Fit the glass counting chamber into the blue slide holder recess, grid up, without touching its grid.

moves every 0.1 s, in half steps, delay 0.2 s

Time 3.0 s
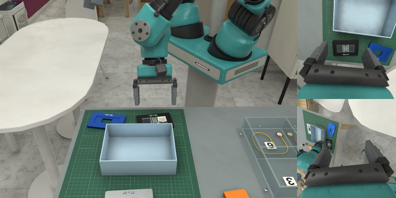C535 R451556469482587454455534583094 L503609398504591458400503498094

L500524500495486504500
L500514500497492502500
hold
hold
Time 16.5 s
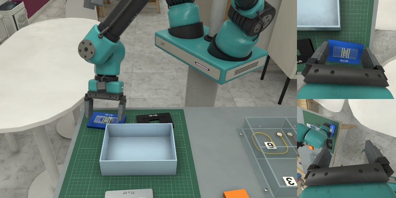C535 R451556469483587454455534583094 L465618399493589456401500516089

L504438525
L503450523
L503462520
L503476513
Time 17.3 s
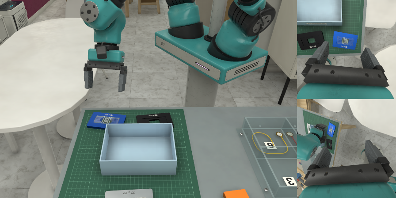C535 R451556469483587454455534583094 L466599406492589456401500516089

hold
hold
hold
hold
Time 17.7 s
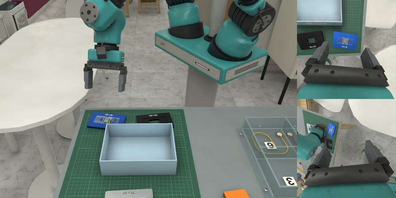C535 R451556469483587454455534583094 L466600406492589456401500516089

hold
hold
hold
hold
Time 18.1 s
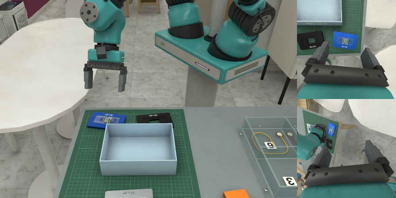C535 R451556469483587454455534583094 L466600406492589456401500516089

done
